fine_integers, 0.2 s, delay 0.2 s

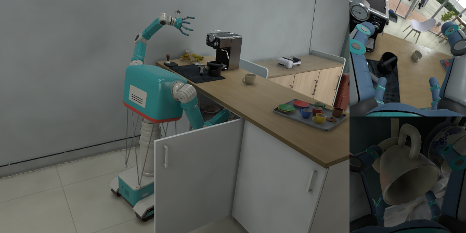R 552 -365 539, 38 -26 -89, 52 -74 44, 98, tips 0 -56 123, 56 0 123, 0 55 123, -55 0 123. L 491 163 1240, 84 -48 -24, 10 -31 95, 120, tips 0 67 123, 66 0 123, 0 -66 123, -67 0 123. Base. Camera -1137 -1555 1618, 59 68 -43, 76 -65 3
55219,-36500,53867,25879,8714,4025,9753,0,-5563,12328,5554,0,12277,0,5529,12308,-5550,0,12305,49105,16253,124010,17513,7687,8883,11968,0,6674,12315,6630,0,12339,0,-6634,12310,-6672,0,12327,0,0,0

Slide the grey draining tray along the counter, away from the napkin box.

53648,-36227,55929,25570,8653,7575,9789,0,-5529,12314,5588,0,12273,0,5563,12305,-5651,0,12292,49107,16249,124009,17512,7689,8885,11990,0,6667,12319,6662,0,12330,0,-6668,12301,-6626,0,12319,-3,0,-1
